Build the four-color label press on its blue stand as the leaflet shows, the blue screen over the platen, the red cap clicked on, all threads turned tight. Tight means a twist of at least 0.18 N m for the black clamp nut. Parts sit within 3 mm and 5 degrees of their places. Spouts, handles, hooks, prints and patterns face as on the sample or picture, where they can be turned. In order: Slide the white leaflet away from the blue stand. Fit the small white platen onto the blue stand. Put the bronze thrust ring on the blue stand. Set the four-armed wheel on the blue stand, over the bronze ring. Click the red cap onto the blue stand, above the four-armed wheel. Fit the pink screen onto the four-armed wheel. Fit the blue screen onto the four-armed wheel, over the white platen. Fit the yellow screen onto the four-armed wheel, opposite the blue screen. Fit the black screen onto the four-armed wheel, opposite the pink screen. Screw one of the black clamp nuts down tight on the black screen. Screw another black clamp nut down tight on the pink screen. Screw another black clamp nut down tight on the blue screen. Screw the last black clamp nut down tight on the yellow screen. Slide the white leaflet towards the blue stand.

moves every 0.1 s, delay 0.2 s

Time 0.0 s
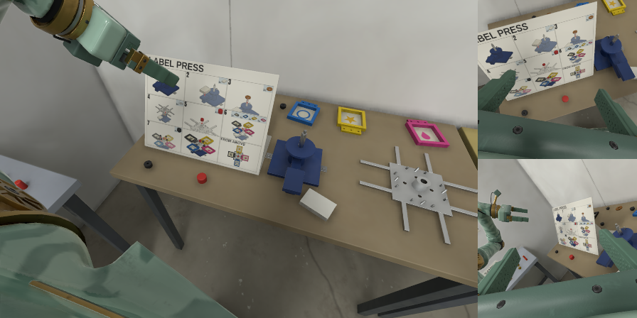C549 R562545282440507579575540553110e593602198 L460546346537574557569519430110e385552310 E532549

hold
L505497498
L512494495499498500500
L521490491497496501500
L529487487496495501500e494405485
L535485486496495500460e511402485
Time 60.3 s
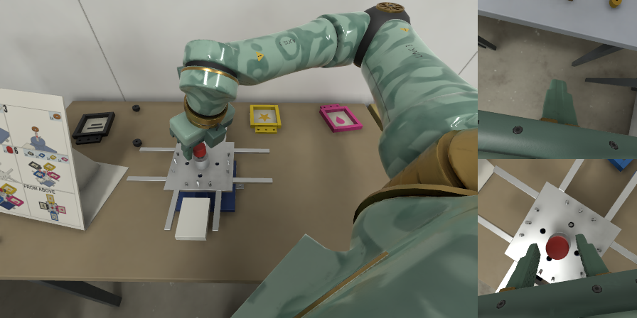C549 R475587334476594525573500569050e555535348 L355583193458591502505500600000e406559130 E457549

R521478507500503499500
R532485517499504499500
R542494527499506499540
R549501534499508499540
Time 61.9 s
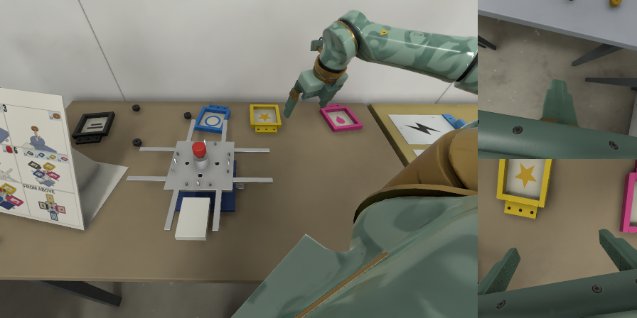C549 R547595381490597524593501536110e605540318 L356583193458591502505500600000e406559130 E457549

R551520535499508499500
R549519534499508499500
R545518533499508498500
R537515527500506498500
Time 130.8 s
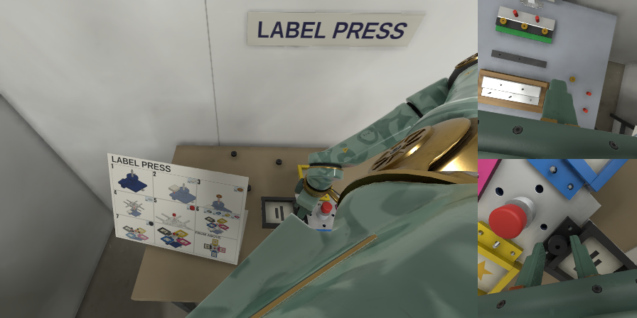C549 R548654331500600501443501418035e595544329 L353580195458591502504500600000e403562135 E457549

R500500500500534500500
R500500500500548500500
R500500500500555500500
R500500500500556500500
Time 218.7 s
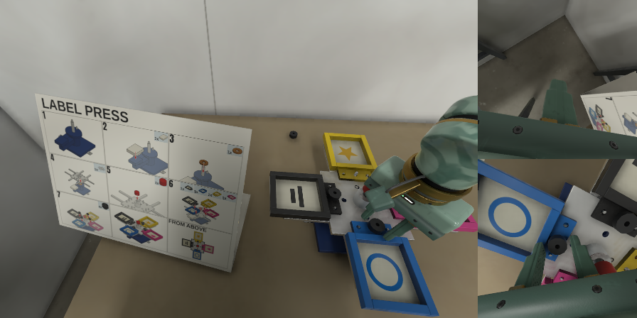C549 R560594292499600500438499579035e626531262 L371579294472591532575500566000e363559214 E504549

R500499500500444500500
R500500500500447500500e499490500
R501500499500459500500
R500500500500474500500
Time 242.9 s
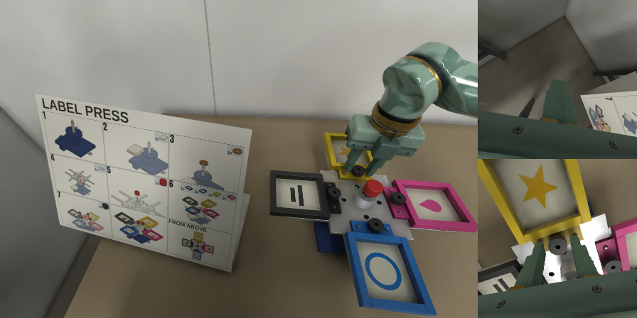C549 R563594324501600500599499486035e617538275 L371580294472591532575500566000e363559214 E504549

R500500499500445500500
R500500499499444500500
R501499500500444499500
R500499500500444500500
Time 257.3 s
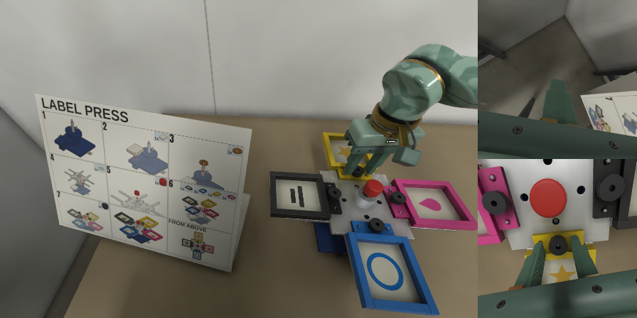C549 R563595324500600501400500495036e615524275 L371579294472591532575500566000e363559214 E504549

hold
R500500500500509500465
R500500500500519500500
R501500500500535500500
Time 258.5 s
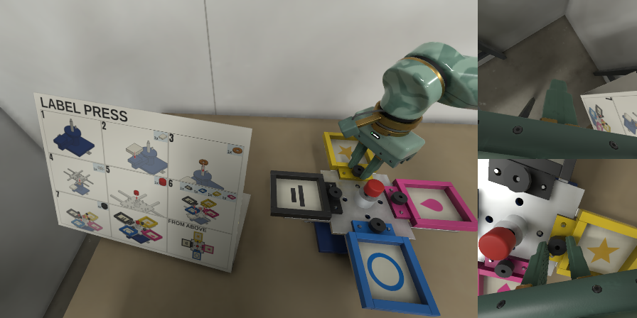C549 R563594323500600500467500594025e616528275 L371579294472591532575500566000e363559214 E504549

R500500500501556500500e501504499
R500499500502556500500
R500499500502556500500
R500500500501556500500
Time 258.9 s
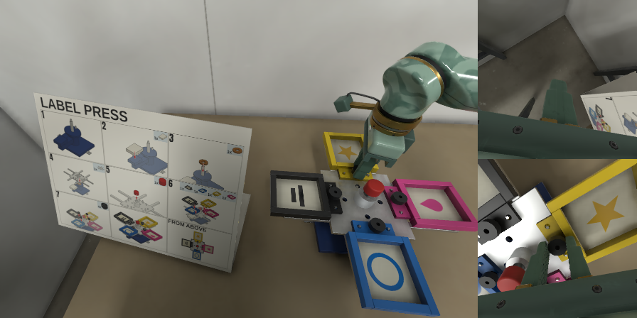C549 R563595324500600499548501588025e616532275 L371579294472591532575500566000e363559214 E504549

R500500500501556500500
R500499500501556499500
R500499500501556499500
R500499500501555500500
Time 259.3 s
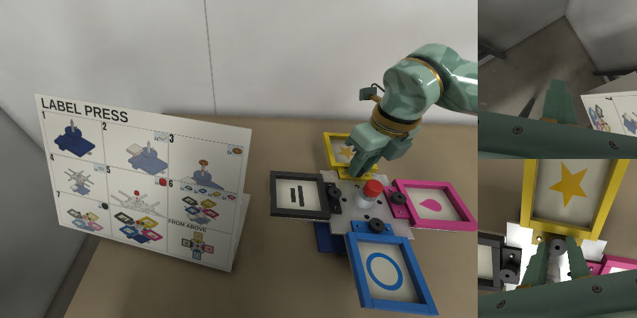C549 R563595324499600500597501523025e617535275 L371579294472591532575500566000e363559214 E504549

R500499500501554500500
R500499500500545500500
R500499500500534500500
R499499500500529500500
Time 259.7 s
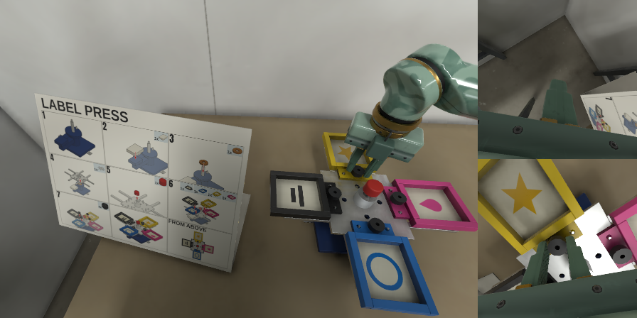C549 R563595324500600500583500444025e617539275 L371579294472591532575500566000e363559214 E504549

R499499500500527500500
R500499500501527500500
R500499500501528500500
R500499500501528500500
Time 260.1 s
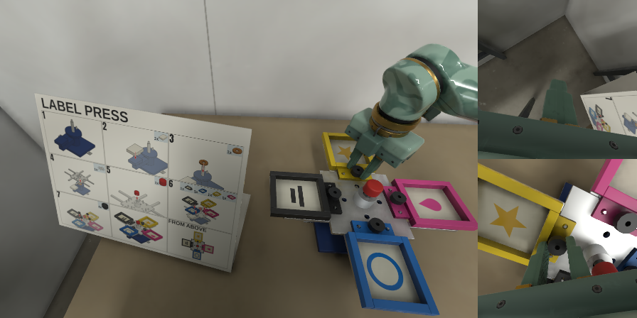C549 R563595324500600500548500412025e617542275 L371579294472591532575500566000e363559214 E504549

R500499500501528500500
R500499500501527500500
R500499500501527500500
R500499500501528500500
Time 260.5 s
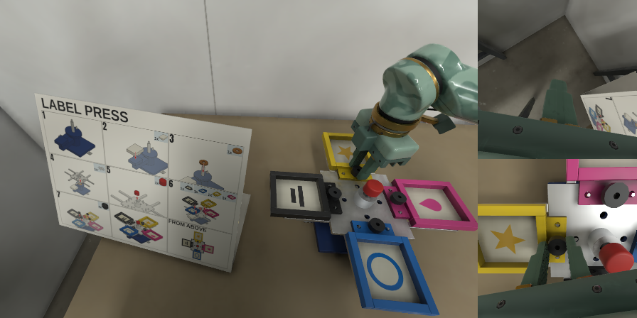C549 R563595324500600500508500400025e616544275 L371579294472591532575500566000e363559214 E504549

R500499500501528500500
R499499500501528500500
R499499500501527500500
R499499500501520500500e501501499
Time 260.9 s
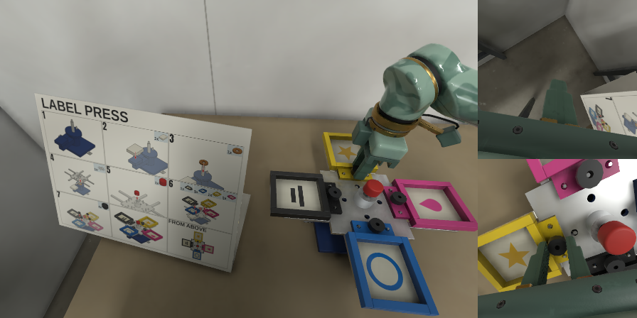C549 R563595324500600500467500406025e616546275 L371579294472591532575500566000e363559214 E504549

R499499500501513500500
R499499500501510500500
R500499500500498500500
hold
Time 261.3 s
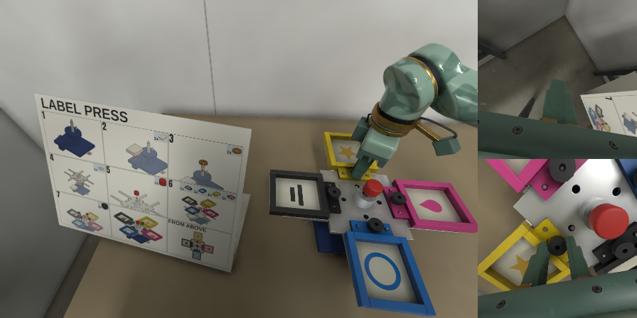C549 R563595324500600499441500419025e616547275 L371579294472591532575500566000e363559214 E504549

R500499500
hold
hold
R500499499
R499499499500498500500
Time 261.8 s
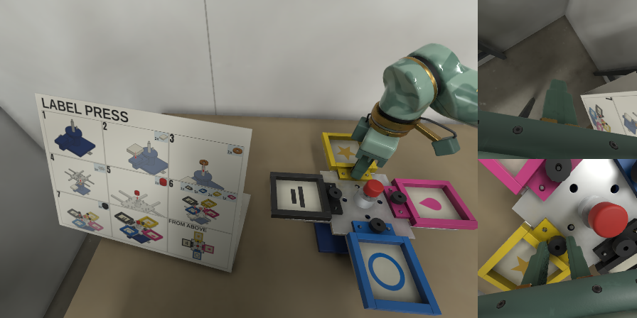C549 R563595324500600499442499419025e616547275 L371579294472591532575500566000e363559214 E504549

R498499498500497500500
R497499498500496500500
hold
hold
hold
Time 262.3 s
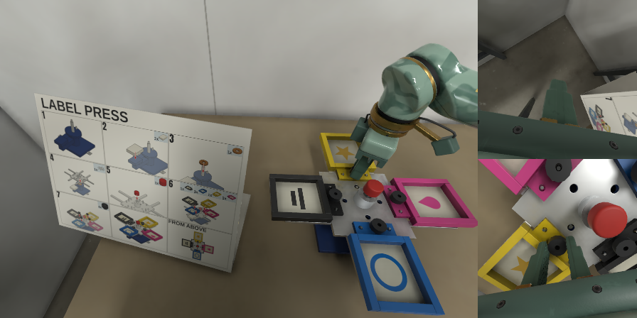C549 R562595323500600499445499417025e616547276 L371579294472591532575500566000e363559214 E504549

R499499498
hold
hold
R498499498
hold
hold
R500499499
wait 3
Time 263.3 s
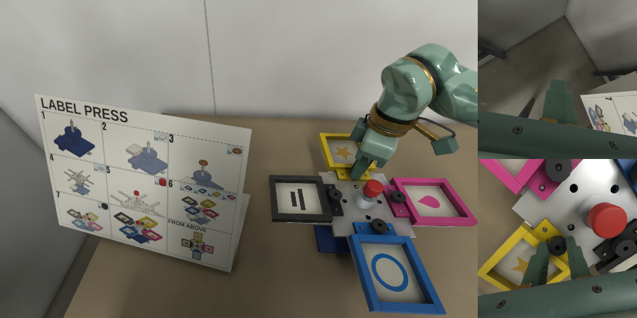C549 R562595323500600499445499416025e616547276 L371579294472591532575500566000e363559214 E504549

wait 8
R500499499500500500511
hold
hold
R500500500
hold
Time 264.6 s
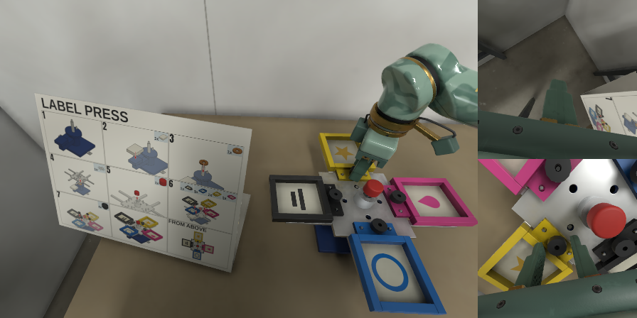C549 R562595323500600499445499416036e616547276 L371579294472591532575500566000e363559214 E504549

hold
R500499500500500500464
hold
hold
hold
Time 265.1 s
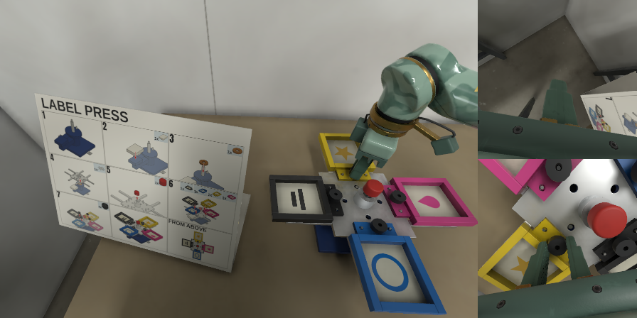C549 R562595323500600499445499416025e616547276 L371579294472591532575500566000e363559214 E504549

hold
hold
R500499499500501500500
R500499498500502500500
hold
R500499498500502500500
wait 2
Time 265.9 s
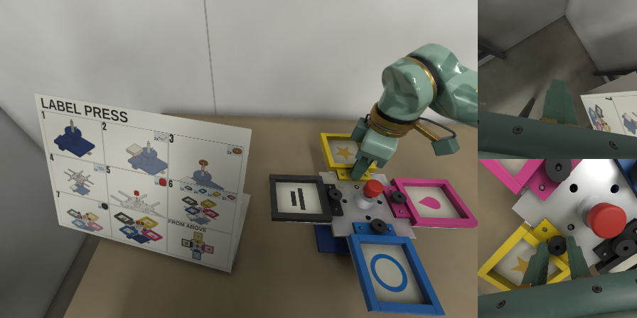C549 R562595323500600499444499417025e616547275 L371579294472591532575500566000e363559214 E504549

hold
hold
R500499499
hold
hold
hold
R501499500501501500500
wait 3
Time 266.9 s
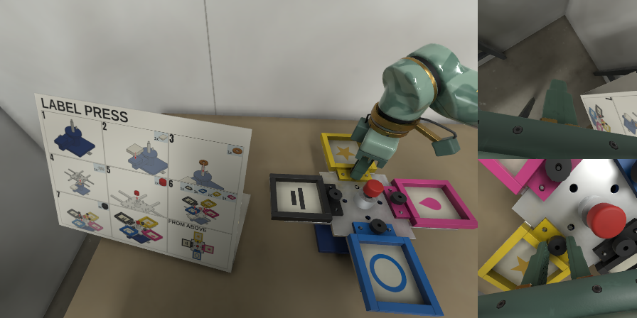C549 R563595323500600499443499418025e616547275 L371579294472591532575500566000e363559214 E504549

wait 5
R500499500500500499511
hold
hold
hold
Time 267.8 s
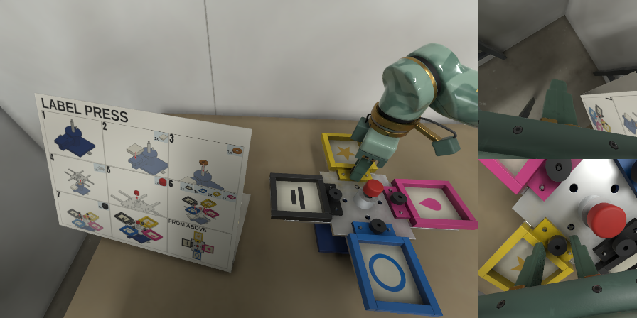C549 R563595323500600499442499418036e616547275 L371579294472591532575500566000e363559214 E504549

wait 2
R501492500
R502483500
R510475499500497499500
R521471497499493498500 L501500500500501500500
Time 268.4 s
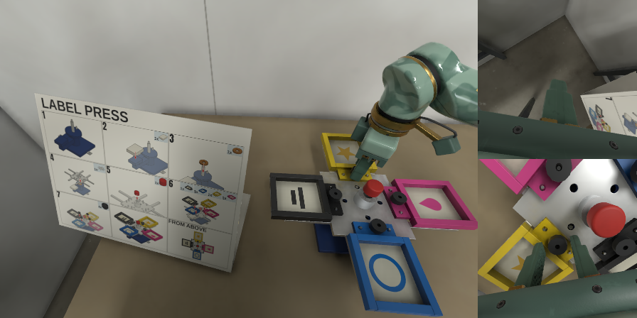C549 R563594323501600499442500418036e616546276 L371579294472591532575500566000e363559214 E504549

R538474495498488497500 L503501504500505500500
R551480493497484495500 L507504510500511500500
R558486486497481493500 L513508520500522500500
R559489478497478493500 L518512529500531500500
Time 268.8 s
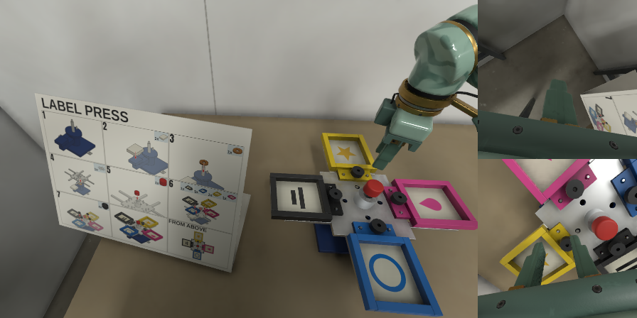C549 R572583322503600498451500413036e620539272 L371580295474591533577500563000e363560215 E504549

R556493468497477492500 L520513532500535501500
R552496461498477492500 L520513531501535501500
R549498457499477492500 L518512527501529500500
R548499455500476491500 L516512523501523500500
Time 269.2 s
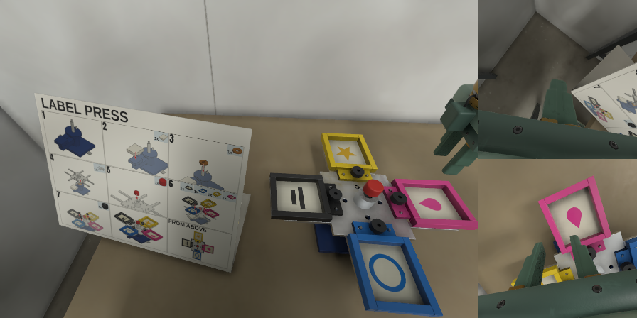C549 R597578313514599497480500402036e629533255 L378585306488591540596500527000e363564221 E504549

R547500456500476491500 L514512520501517500500
R547500457501477492500 L513513519501513500500
R544500460501478492500 L512514518500509500500
R540499463501480493500 L511514517500505499500
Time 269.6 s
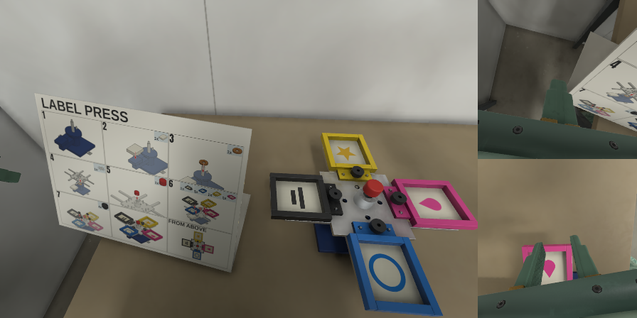C549 R617577295525597505515501401036e635536228 L385590316503591542600501492000e363564228 E504549

R533499470501484494500e489514450 L508512514500503499500
R525499477502488495500e488513462 L506508509501501500500
R516499485501492497500 L503504504e501502503
R510500490500495498500
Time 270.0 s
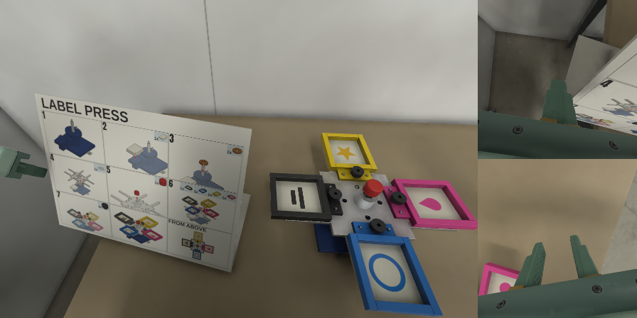C549 R635577279531594515543500410036e632543202 L390596323508591541598500482000e361560234 E504549

R505500496 L500500500
hold
R500499500500500500500
hold
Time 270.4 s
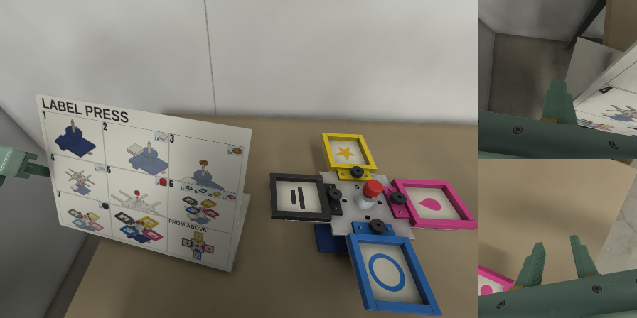C549 R640577274533593519551500414036e629545195 L391598324507591542598500482000e361561235 E504549

hold
L503500499
R500500500 L507500498
L509499497
L508499497
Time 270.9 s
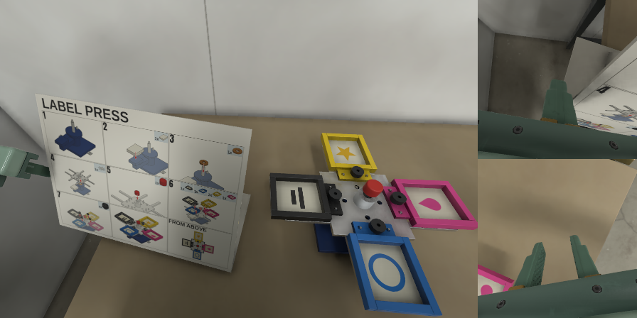C549 R640577274533593519551500414036e629545195 L392598324507591542598500482000e361561235 E504549

L509500498
L511500497
L516500496
L520500495
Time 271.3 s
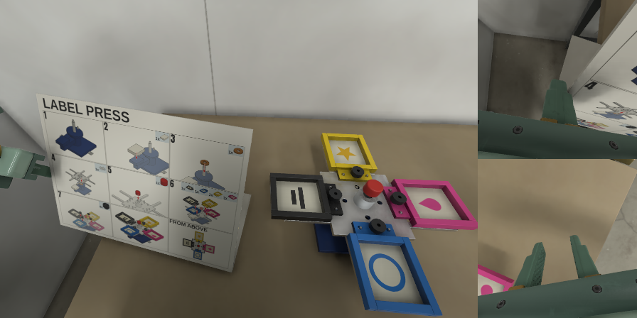C549 R640577275533593519551500414036e629545195 L395597323507590542598501482000e361560236 E504549

L521500494
L520500495
L519500495
L517500495
